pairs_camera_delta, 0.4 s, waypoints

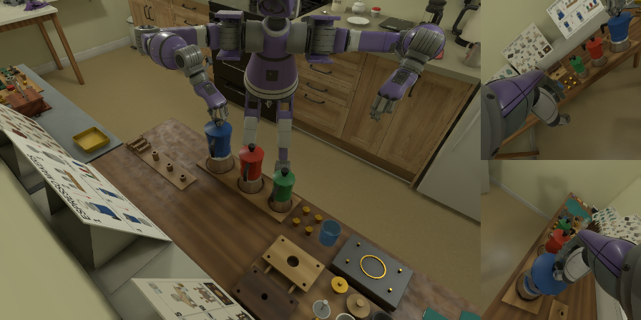R -80 -141 1006, -1 72 69, 72 49 -50, 16, tips 15 30 124, 25 62 126, 6 60 125, -10 43 55. L 441 -149 912, 0 72 70, 71 -49 50, 34, tips 15 -22 124, 24 -71 125, 6 -72 126, -10 -40 66. Base. Camera 832, 0 -72 -70

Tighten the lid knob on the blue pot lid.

R: rotation rx=+0.0 ry=+5.8 rz=+5.6 grip=-15 thumb thumb_x=+1 thumb_y=+9 thumb_z=-3 index index_x=-2 index_y=-8 index_z=-2 middle middle_x=+1 middle_y=-3 middle_z=-1 ring ring_x=+0 ring_y=+0 ring_z=+0 | L: position x=+0 y=-1 z=+0 grip=+1 thumb thumb_x=+0 thumb_y=+1 thumb_z=+0 index index_x=+0 index_y=+0 index_z=+0 ring ring_x=+0 ring_y=+0 ring_z=-1 | base forward=+1 left=+0 turn_left=+0.0
